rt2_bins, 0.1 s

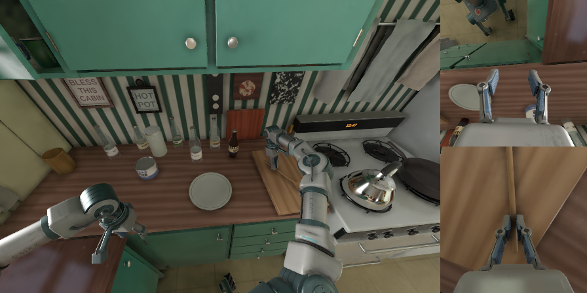R 477 -593 56, -34 -7 -94, -19 98 0, 11. L 395 135 177, 0 0 -100, 48 88 0, 59. Base. Camera 91 -40 749, 66 -34 -67, -45 -89 0

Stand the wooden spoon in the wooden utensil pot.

0 122 131 144 127 121 120 255 128 128 128 128 128 128 98 128 128 128
